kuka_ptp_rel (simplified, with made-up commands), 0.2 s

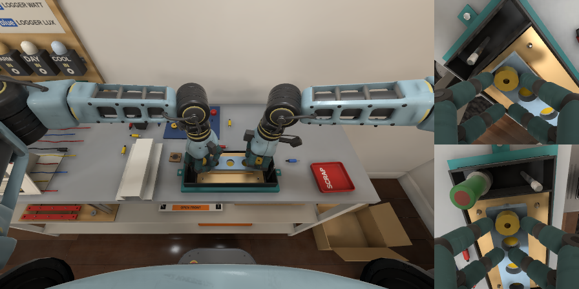R joints 102 43 -112 119 -88 67 80, 402 -111 890, 1 10 -99, -99 11 0, 28, tips 18 -21 131, 19 22 131, -19 9 127, -19 -10 127. L joints 91 28 -100 109 -88 77 37, 387 33 889, -7 -8 -99, 73 -69 0, 26, tips 18 21 130, 19 -21 131, -19 -9 127, -19 10 127. Torso joints 674. Base. Head 0 55. Camera 126 0 1363, 57 0 -82, 0 -100 0

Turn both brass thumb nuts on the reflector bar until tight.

R: PTP_REL {A1 -0.67, A2 -0.18, A3 0.79, A4 -0.42, A5 2.09, A6 2.05, A7 -24.90}
R: GRIP(26.6)
R: SET_thumb({thumb_x 0.0, thumb_y 1.8, thumb_z 0.0})
R: SET_index({index_x 0.0, index_y -1.9, index_z 0.1})
R: SET_middle({middle_x 0.0, middle_y 6.8, middle_z 2.0})
R: SET_ring({ring_x 0.0, ring_y -5.9, ring_z 2.0})
L: PTP_REL {A1 0.10, A2 0.13, A3 0.08, A4 0.42, A5 -2.26, A6 -1.01, A7 24.97}
L: GRIP(26.2)
L: SET_thumb({thumb_x 0.0, thumb_y -1.6, thumb_z 0.0})
L: SET_middle({middle_x 0.0, middle_y -3.2, middle_z 1.0})
L: SET_ring({ring_x 0.0, ring_y 2.7, ring_z 1.1})
